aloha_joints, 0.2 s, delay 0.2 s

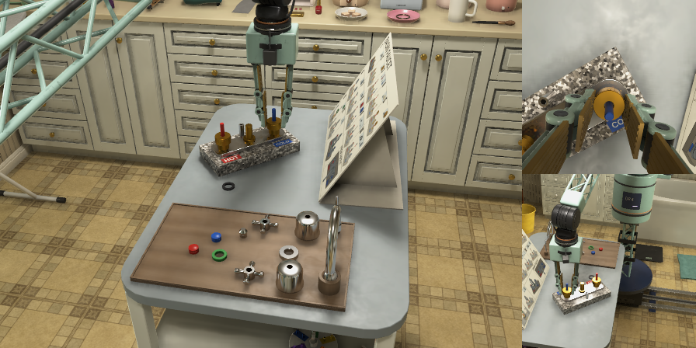R joints 10 73 45 0 62 -15, 1085 -189 91, 0 0 -100, 8 -100 0, 38. Torso joints 290. Base. Camera -140 -466 765, 80 21 -56, 23 -97 -3
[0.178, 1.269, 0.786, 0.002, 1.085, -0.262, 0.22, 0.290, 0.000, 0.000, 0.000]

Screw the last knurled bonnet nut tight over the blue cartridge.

[0.177, 1.268, 0.787, 0.000, 1.083, 0.258, 0.16, 0.290, 0.000, 0.000, 0.000]
